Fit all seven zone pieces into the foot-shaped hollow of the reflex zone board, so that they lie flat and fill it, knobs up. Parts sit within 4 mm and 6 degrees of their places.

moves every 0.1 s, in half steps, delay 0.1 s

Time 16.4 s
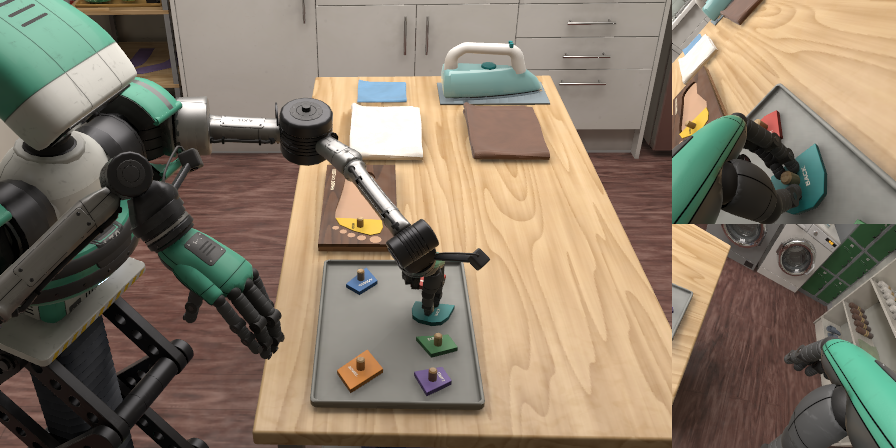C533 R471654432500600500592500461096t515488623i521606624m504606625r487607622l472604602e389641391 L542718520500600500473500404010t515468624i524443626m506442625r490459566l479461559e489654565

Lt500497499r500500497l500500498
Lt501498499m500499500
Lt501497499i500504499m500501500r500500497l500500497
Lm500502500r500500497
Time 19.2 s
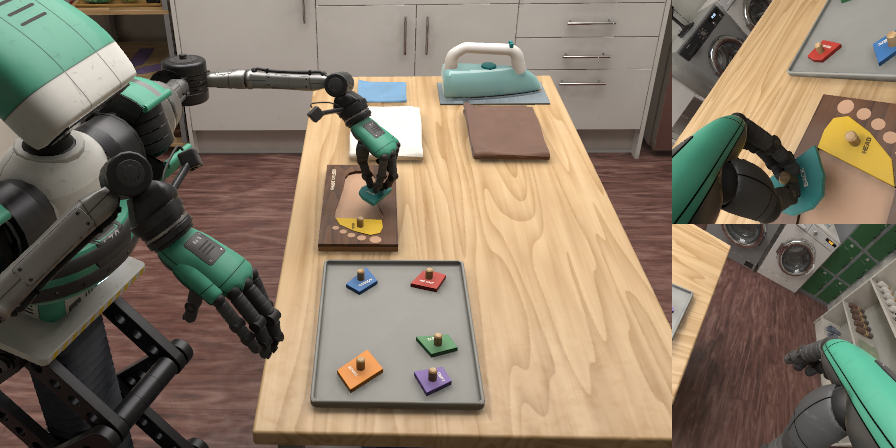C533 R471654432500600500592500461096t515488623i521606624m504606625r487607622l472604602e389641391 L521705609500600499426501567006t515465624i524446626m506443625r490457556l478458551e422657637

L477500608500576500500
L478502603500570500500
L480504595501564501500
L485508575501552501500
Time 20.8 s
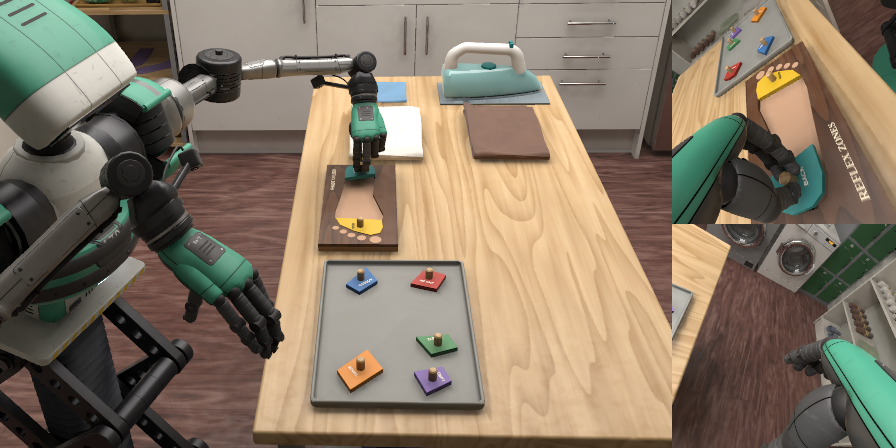C533 R471654432500600500592500461096t515488623i521606624m504606625r487607622l472604602e389641391 L514711639498600500491499600006t516466624i524446625m506444624r490458558l479459552e441653633

L501506496500504503500
L500508500
L500508500
L500508500
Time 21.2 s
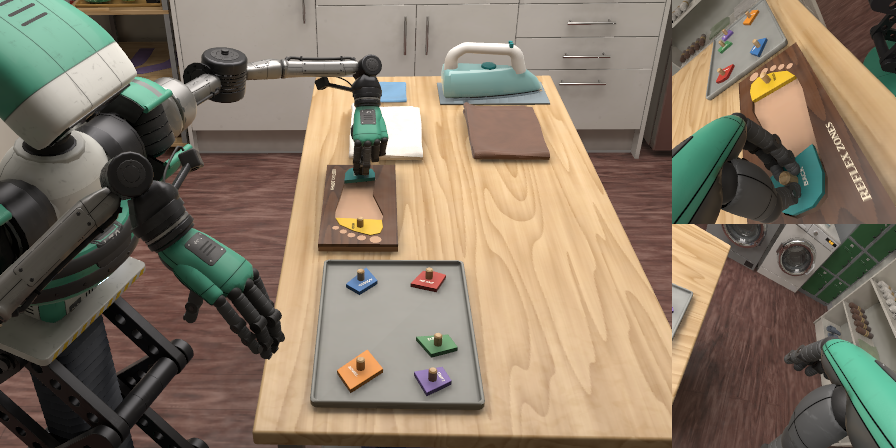C533 R471654432500600500592500461096t515488623i521606624m504606625r487607622l472604602e389641391 L514713638495600501494499600006t516466624i524446625m506444624r490458558l479459552e444653632

L500506500
L500506503
L499504504500502500500
L500504503
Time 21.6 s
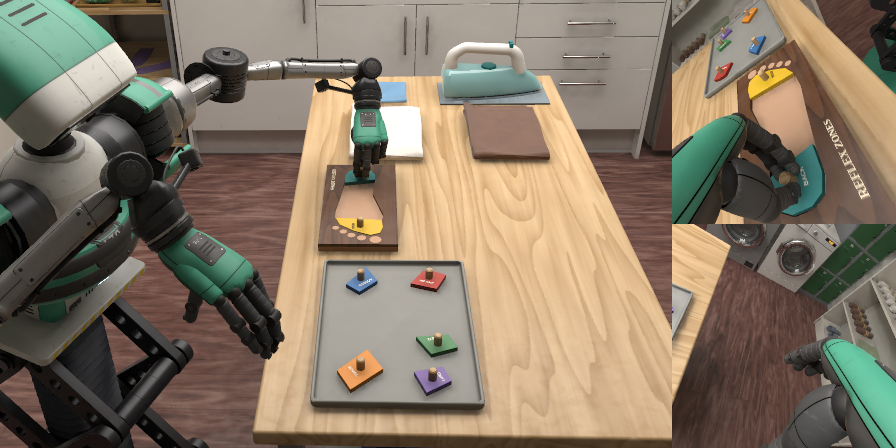C533 R471654432500600500592500461096t515488623i521606624m504606625r487607622l472604602e389641391 L514715639495600501494499600006t516466624i524446625m506444624r490458558l479459552e444653632

L500502500
L500502500t499495499l500501501
hold
hold
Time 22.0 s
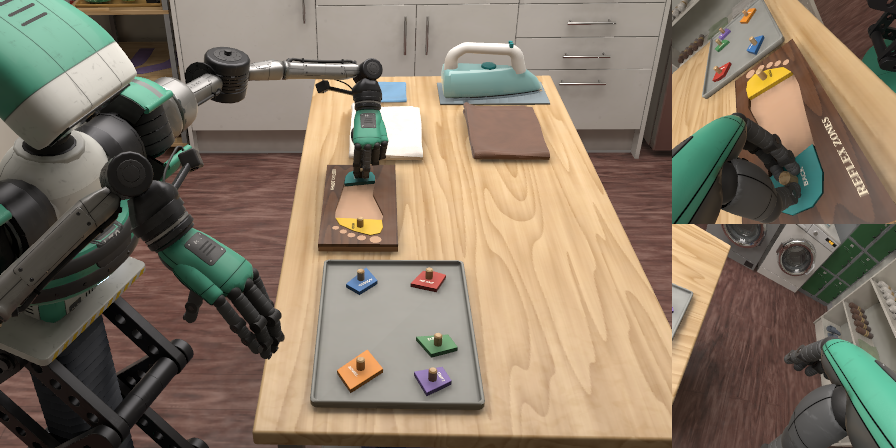C533 R471654432500600500592500461096t515488623i521606624m504606625r487607622l472604602e389641391 L514715639495600501495499600006t515466624i524446625m506444624r490458558l479459553e445653632

L500500500t500496499
L500502500t500499500i500501500m500501500
Lt500501500i500499500m500499500
Lt500501500
L500500500t500502500i500498500m500498500
L500498500t500503500i500497500m500497500
L500496500t500506500i500493500m500495500r500500501
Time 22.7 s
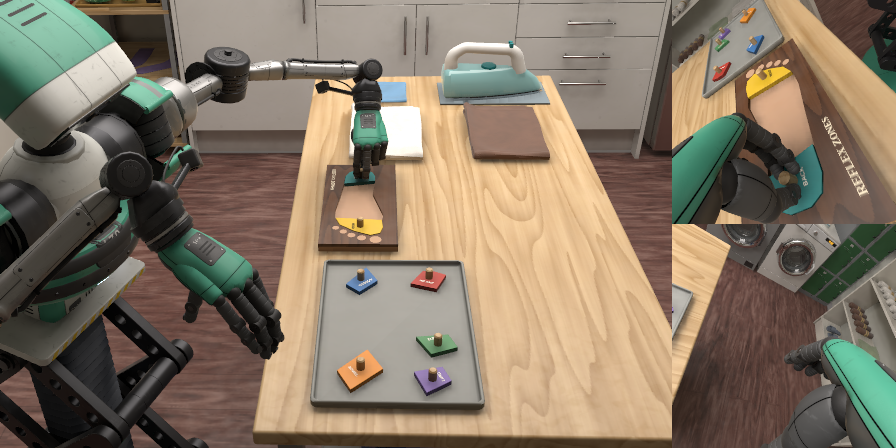C533 R471654432500600500592500461096t515488623i521606624m504606625r487607622l472604602e389641391 L514715639495600501495499600009t515467624i524445625m506442624r490458559l479459553e445653632

L500492500t500511500i500486500m500489501r500502503l500500502
L500486500t500508500i500487500m500490501r500501505l500500503
L500480497r500501505l500500503
L499472486500498500500m501497500r500500503
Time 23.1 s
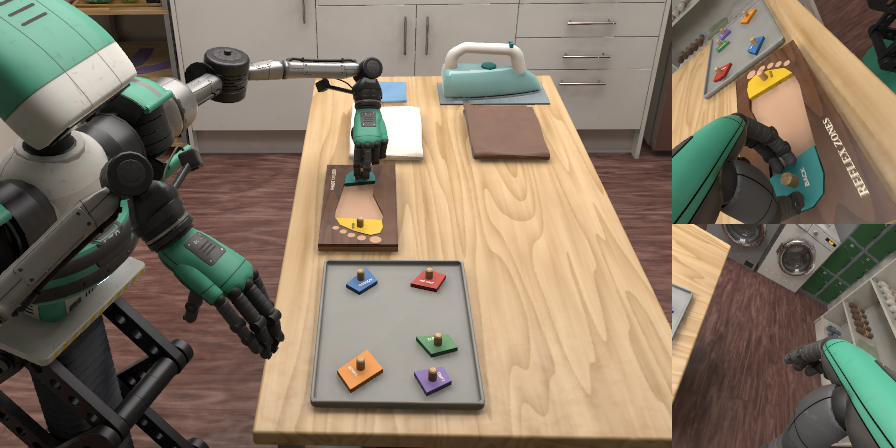C533 R471654432500600500592500461096t515488623i521606624m504606625r487607622l472604602e389641391 L514714639495600501495499600030t515477624i524432625m506432625r490460562l478460555e445653632

L498468469500494500500r500500502l500500502
L496476438500490500500e461516514
L495486410500486500500e454522515
L496494384500484500500r500500501l501501502e454520513
